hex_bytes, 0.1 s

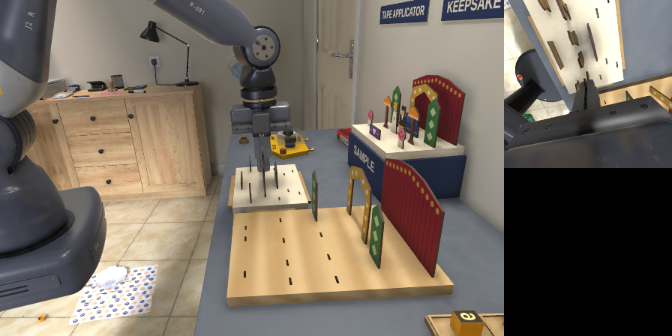R 7 250 636, 0 100 -1, 100 0 1, 2. Base. Camera 336, -2 37 93, 100 7 0

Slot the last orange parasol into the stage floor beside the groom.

8007FF819800800800FF8800800800
